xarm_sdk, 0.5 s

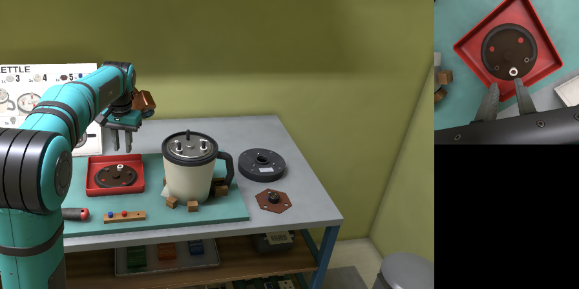R 571 -395 113, -1 0 -100, 72 69 -1, 27. Base. Camera -412 10 811, 67 -51 -54, -57 -82 7
arm.set_servo_cartesian([571.3, -395.2, 112.5, -179.5, -0.4, 133.7])
arm.set_gripper_position(207)
base.move(0.0, 0.0, 0.0)

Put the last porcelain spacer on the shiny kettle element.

arm.set_servo_cartesian([585.6, -389.1, 67.0, -179.7, 0.0, 136.7])
base.move(0.0, -0.1, 0.0)
